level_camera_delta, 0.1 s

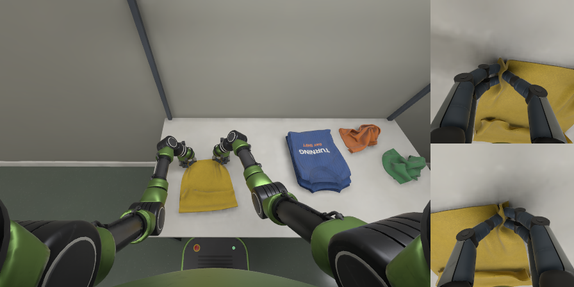R 33 921 467, 0 100 0, 100 0 3, 0, tips 0 -8 145, 12 10 146, -12 9 146. L -154 920 447, 0 100 0, 99 0 17, 0, tips 0 7 145, 12 -11 146, -12 -9 146. Base. Head 0 57. Camera 1740, 0 84 54, 100 0 0

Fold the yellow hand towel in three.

R500498499501501500499t500527483i500479490m500479490 L500500498499500500499t500472482i500522489m500522489
